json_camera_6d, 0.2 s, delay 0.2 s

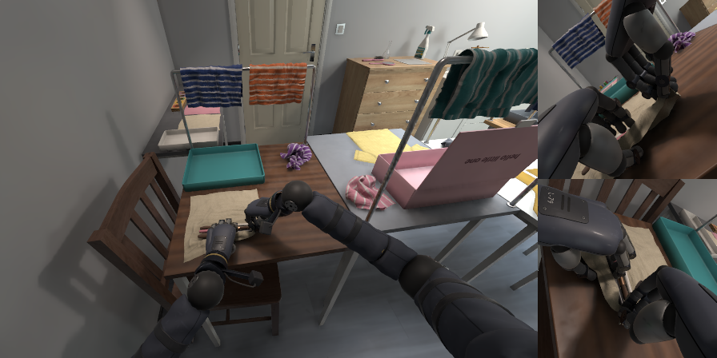R -35 156 645, -2 76 65, -83 -38 41, 0, tips 18 50 119, 16 61 125, 5 42 123, -12 48 122, -28 49 109. L -111 180 648, 1 26 96, -2 96 -26, 26, tips 15 -26 124, 21 -68 126, 4 -67 125, -12 -68 121, -28 -71 109. Base. Head -9 40. Camera 1359, 0 -77 -64
{"right": {"position": [-0.035, 0.156, 0.645], "rotation": [-0.555, 0.529, -0.643, -0.832, -0.375, 0.409], "gripper": 0.000, "thumb": [0.018, 0.050, 0.119], "index": [0.016, 0.061, 0.125], "middle": [0.005, 0.042, 0.123], "ring": [-0.012, 0.048, 0.122], "little": [-0.028, 0.049, 0.109]}, "left": {"position": [-0.111, 0.180, 0.648], "rotation": [1.000, 0.013, -0.017, -0.018, 0.964, -0.265], "gripper": 0.026, "thumb": [0.015, -0.026, 0.124], "index": [0.021, -0.068, 0.126], "middle": [0.004, -0.067, 0.125], "ring": [-0.012, -0.068, 0.121], "little": [-0.028, -0.071, 0.109]}, "base": [0.000, 0.000, 0.000], "head": [-0.157, 0.690]}

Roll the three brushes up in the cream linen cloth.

{"right": {"position": [-0.035, 0.155, 0.643], "rotation": [-0.598, 0.509, -0.619, -0.801, -0.402, 0.443], "gripper": 0.000, "thumb": [0.020, 0.074, 0.104], "index": [0.020, 0.039, 0.116], "middle": [0.005, 0.035, 0.119], "ring": [-0.012, 0.047, 0.122], "little": [-0.028, 0.049, 0.109]}, "left": {"position": [-0.108, 0.183, 0.645], "rotation": [1.000, 0.015, -0.019, -0.019, 0.964, -0.266], "gripper": 0.028, "thumb": [0.015, -0.025, 0.124], "index": [0.021, -0.069, 0.125], "middle": [0.004, -0.069, 0.125], "ring": [-0.012, -0.069, 0.121], "little": [-0.028, -0.071, 0.109]}, "base": [0.000, 0.000, 0.000], "head": [-0.157, 0.690]}
